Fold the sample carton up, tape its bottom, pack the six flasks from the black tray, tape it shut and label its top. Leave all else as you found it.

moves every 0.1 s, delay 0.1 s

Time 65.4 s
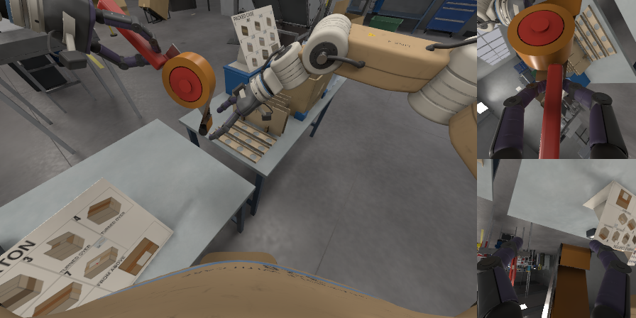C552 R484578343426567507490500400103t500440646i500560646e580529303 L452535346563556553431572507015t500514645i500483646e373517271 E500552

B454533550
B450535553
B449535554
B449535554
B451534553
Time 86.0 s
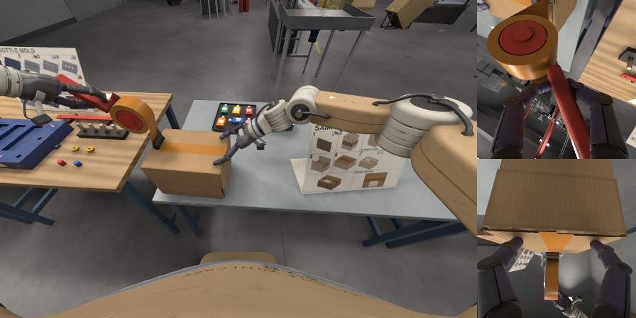C552 R483608344425565508490500400104t500440646i500561646e579548304 L398569354538569562411546503017t500519647i500486644e362526256 E500552

L496501498
L491501498
L489501498
L490502498500499501500
L493501498503499495500
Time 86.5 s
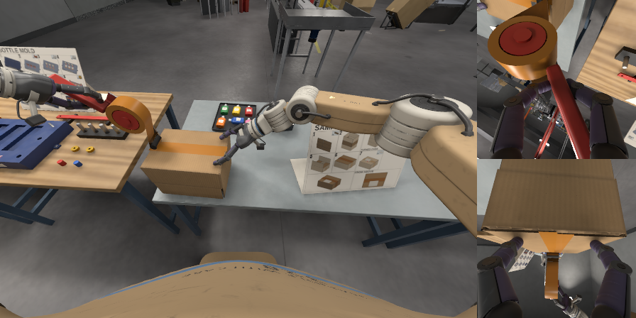C552 R483608344425565508490500400104t500440646i500561646e579548305 L394569354538568562412547502016t500519647i500486644e362527255 E500552

L496501498505498488500
L497500497506498484500
L498499497507499484500
L494498499506499488500i500539478
L489497499504499492500i500542475
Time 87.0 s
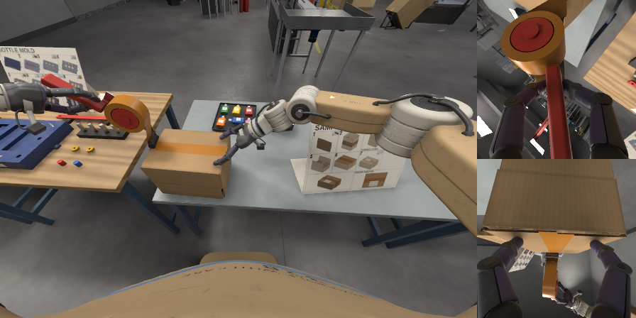C552 R483608344425566508490500400104t500440646i500561646e579548304 L392569353551551569426567505015t500514644i500482647e359534248 E500552

L484496500t500472483i500543473
L483496500t500474485i500545472
L489503500t500477487
L497512500501500499500i500547470
L502516499
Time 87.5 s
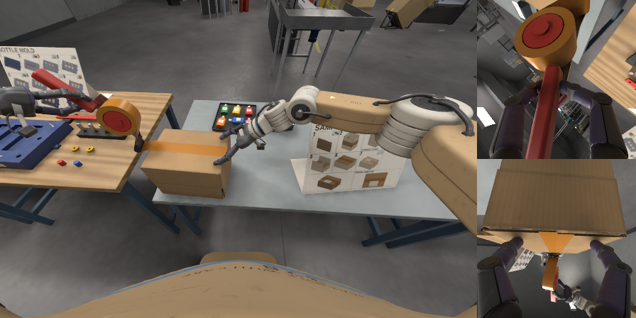C552 R483608344425565508490500400104t500440646i500561646e580548304 L385572354553547570429570507014t500511642i500480648e359536247 E500552

L503516498500499497500
L503509498499499491500
L503502499499500484500
L502498499499500481500t500477488i500547469
L502499498499500481500
